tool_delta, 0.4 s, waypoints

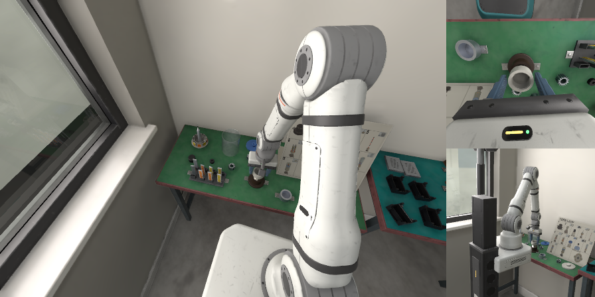R 159 714 409, 1 100 1, -99 1 16, 60. Base. Camera 1547, 0 80 60, 100 0 0

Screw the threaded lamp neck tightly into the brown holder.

R500500500500500507484
